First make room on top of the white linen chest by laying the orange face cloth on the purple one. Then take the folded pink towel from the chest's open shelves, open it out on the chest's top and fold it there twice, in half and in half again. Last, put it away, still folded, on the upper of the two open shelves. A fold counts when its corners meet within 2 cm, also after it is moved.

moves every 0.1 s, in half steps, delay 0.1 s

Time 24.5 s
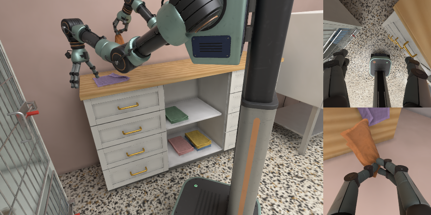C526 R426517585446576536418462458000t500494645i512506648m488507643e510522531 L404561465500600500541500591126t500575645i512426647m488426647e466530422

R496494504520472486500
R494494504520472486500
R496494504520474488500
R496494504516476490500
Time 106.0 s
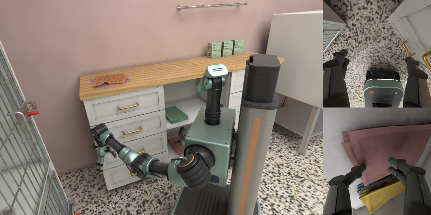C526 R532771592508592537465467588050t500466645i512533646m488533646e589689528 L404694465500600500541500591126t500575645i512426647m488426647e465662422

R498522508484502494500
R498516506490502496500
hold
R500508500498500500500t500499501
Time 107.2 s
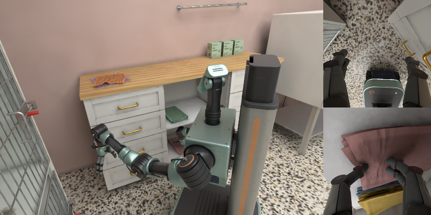C526 R532774594512595527465478591036t500473645i512527646m488526647e582690529 L404694465500600500541500591126t500575645i512426647m488426647e465662422

Rt500503501i500495500m500495500
Rt500503501i500495500m500495500
Rt500503501i500495500m500495500
Rt500504501i500495500m500495500
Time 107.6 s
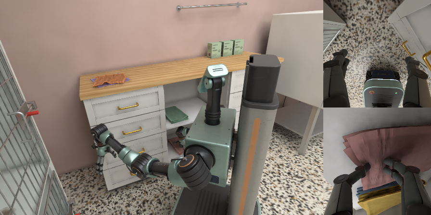C526 R532774594511595528465478591027t500477645i512522647m488521647e582690529 L404694465500600500541500591126t500575645i512426647m488426647e465662422

Rt500504500i500495500m500495500
Rt500504500i500494500m500495500
Rt500504501i500494500m500495500
Ri500494500m500494500
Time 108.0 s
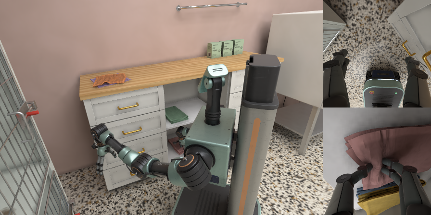C526 R532774594511595528465477591018t500482645i512518647m488516647e582690529 L404694465500600500541500591126t500575645i512426647m488426647e465662422

Rt500504500i500493499m500494499
Rt500505500i500492499m500493499
Rt500501500i500492499m500493499
Ri500497499
Rm500492499
Rm500492499
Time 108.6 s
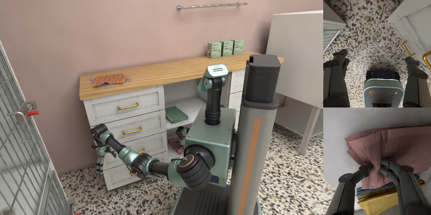C526 R531774594511595528465477591013t500483646i512516648m488511648e582690529 L404694465500600500541500591126t500575645i512426647m488426647e465662422

Rt500507498i500491497m500493497
Rt500518492i500482493m500485492
Rt500528485i500475488m500477487
Rt500529483i500474487m500476486
Ri500476488m500477488
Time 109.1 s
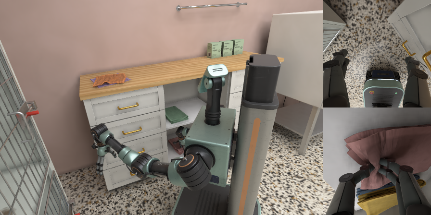C526 R532774594511595528465477591005t500488644i512511647m488509646e582690529 L404694465500600500541500591126t500575645i512426647m488426647e465662422

Rt500526485m500477488
hold
hold
hold
R502504498
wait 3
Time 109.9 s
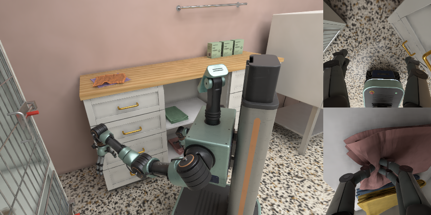C526 R531774594511595528465477591005t500488644i512511647m488509646e582690529 L404694465500600500541500591126t500575645i512426647m488426647e465662422

hold
R504502498
hold
R502500498
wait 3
R504500496502500500500
R504496494506500502500
R506488492508500504500
R508474486516500506500
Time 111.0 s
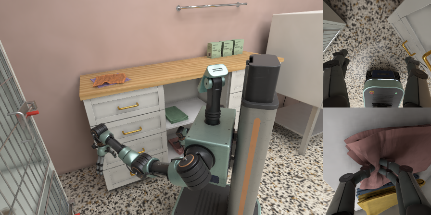C526 R532774593510594531465474590004t500488644i512511647m488509647e585690529 L404694465500600500541500591126t500575645i512426647m488426647e465662422

R510462478524498509500
R511454476526498509500
R509456476526498509500
R504466482520498508500
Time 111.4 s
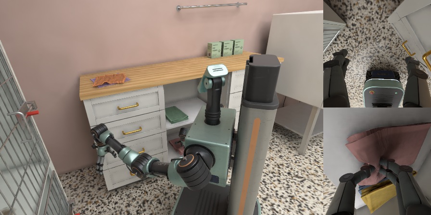C526 R534765589504588548466456583004t500489643i512511647m488509647e598686526 L404694465500600500541500591126t500575645i512426647m488426647e465662422

R502478488512498506500
R502488496
R502494498502500500500
hold
